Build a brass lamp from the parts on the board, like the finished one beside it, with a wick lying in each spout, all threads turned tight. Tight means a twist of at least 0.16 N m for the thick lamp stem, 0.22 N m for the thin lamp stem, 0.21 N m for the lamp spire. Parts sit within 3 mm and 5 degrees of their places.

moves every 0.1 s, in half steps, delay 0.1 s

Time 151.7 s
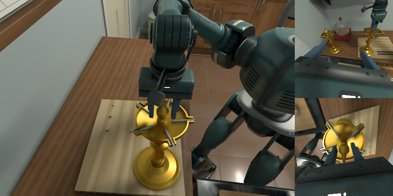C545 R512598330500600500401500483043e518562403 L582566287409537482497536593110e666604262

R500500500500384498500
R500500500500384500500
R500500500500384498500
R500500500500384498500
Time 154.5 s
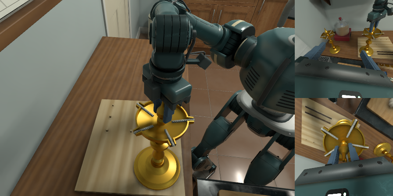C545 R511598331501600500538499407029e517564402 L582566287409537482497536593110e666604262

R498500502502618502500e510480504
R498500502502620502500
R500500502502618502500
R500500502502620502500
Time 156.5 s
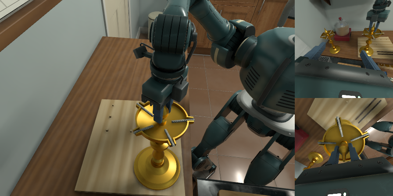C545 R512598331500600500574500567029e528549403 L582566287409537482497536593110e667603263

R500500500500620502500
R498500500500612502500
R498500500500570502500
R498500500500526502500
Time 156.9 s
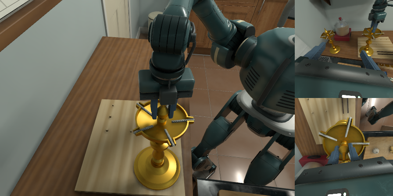C545 R512598330501600500600499500029e531546402 L582566287409537482497536593110e666604262

hold
hold
R500500500500500502514
hold
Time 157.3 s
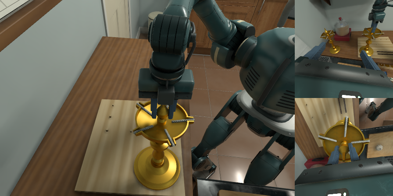C545 R511598330500600500600500498035e532546402 L582566287409537482497536593110e666604262

hold
R500500500
R500500500500474500500
R500500500500428498500
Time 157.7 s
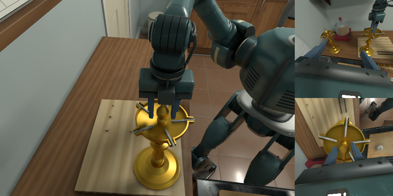C545 R511598330500600500600500505043e531546402 L582566287409537482497536593110e666604262

R500500500500394498500
R500500500500382498500
R500500500500382498500
R500500500500382498500
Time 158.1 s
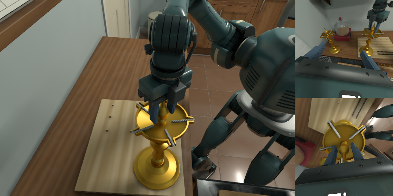C545 R512598331500600500564500577043e526551403 L582566287409537482497536593110e666604262

R500500500500382498500
R500502500500382498500
R500500500500382500500e486516500
R500500500500384500500
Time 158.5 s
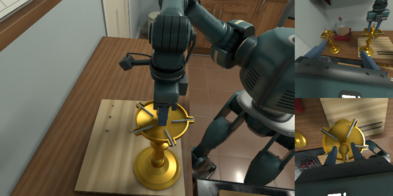C545 R511598331500600500482500598043e522555404 L582566287409537482497536593110e666604262

R500500500500382498500
R500500500500382498500
R500500500500382498500
R500500500500382498500e492512498
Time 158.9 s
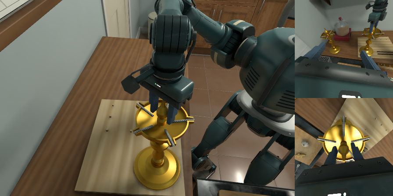C545 R511598331500600500413500550043e519560403 L582566287409537482497536593110e666604262

R500500500500382498500
R500500500500382500500
R500502500500382498500
R500500500500382498500
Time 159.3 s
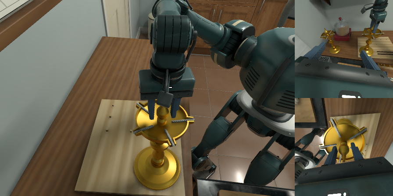C545 R511598331500600500406500466043e517563403 L582566287409537482497536593110e666604262

R500500498500382498500
R500500500500382500500
R500500500500382500500e496508498
R500500500502382498500e504494500
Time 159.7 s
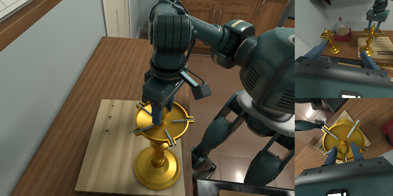C545 R511598331500600500465499406043e515566402 L582566287409537482497536593110e667604262

R502500500502382498500
R502500500500380498500e498504500
R500502500500380498500e502496502
R498500500500382498500
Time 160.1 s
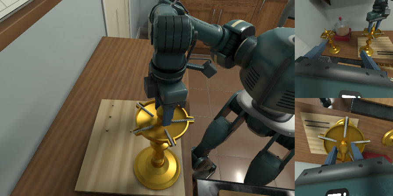C545 R511598331500600500549500413043e516565402 L582566287409537482497536593110e667604263

R500500500500382498500
R500500500500384498500e494510496
R500500500500408500500
R500500500500452500500
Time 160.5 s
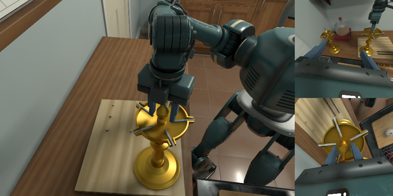C545 R511598331500600500597500475043e515567401 L582566287409537482497536593110e667603263

hold
hold
hold
R500500500500502500460
R500500500500500500460
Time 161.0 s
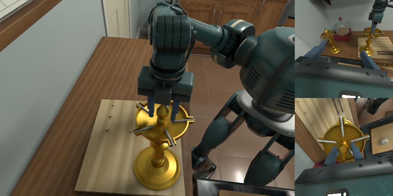C545 R511598331500600500598500480043e515568401 L582566287409537482497536593110e667603263

R500500500500500500461
hold
hold
hold
R500500500500526500500
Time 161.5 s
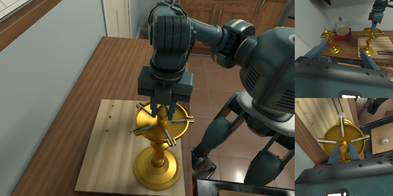C545 R511598331500600500598500480029e515568401 L582566287409537482497536593110e667603263

R500500500500572502500
R500500500500606502500
R500500500500618502500e508482504
R500500502500620502500
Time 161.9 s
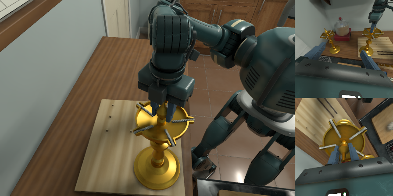C545 R511598331501600500573499431029e515566402 L582566287409537482497536593110e667603263

R500500502500618502500
R500500502502618502500
R500500502502620502500e512480502
R500500502502620502500
